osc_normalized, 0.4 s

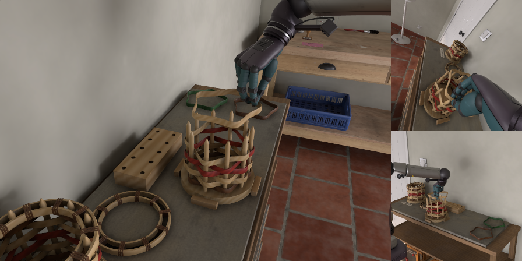R 500 -16 217, 4 6 -100, 51 86 8, 0, tips 15 42 123, 23 52 125, 5 53 124, -10 43 56, -22 42 51. Base. Camera 390 637 525, 31 -80 -52, -93 -36 1

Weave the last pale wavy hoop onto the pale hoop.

[0.001, 0.073, -0.097, 0.006, -0.004, -0.005, 1.00, 0.000, 0.000, 0.000, 0.000, 0.000, 0.000, 0.000, 0.000, 0.000, 0.000, 0.000, 0.000, 0.000, 0.000, 0.000, 0.000, 0.000, 0.000]
